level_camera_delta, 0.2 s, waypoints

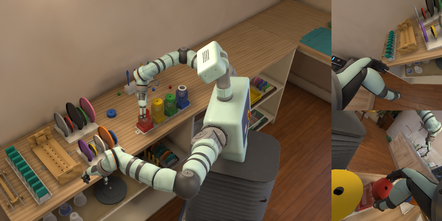R -114 1249 1331, -1 100 -1, -7 -1 -100, 56, tips 12 5 104, 20 74 105, 5 74 105. L -277 1160 835, 0 100 0, 99 0 -16, 60, tips 13 -3 104, 20 -75 105, 6 -76 105. Base. Camera 1361, 0 68 73, 100 0 0

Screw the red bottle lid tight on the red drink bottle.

R500500500500489500491t500505500i500495500m501495500 L500500500500500500501t500500500i500500500m500499500 B500500500
